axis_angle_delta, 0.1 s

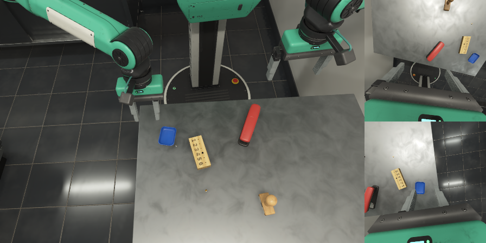R 570 -288 194, 25 -2 -97, -4 -100 1, 47. L 548 100 286, 0 0 -100, 0 -100 0, 110. Camera 926 -199 784, -48 1 -88, 11 99 -5

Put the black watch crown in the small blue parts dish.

right position: 2.1 4.6 -2.3; rotation: 0.02 -0.99 -0.10 5.1; gripper: 3.5
left position: 0.0 0.1 0.0; rotation: -0.86 -0.51 0.06 0.1
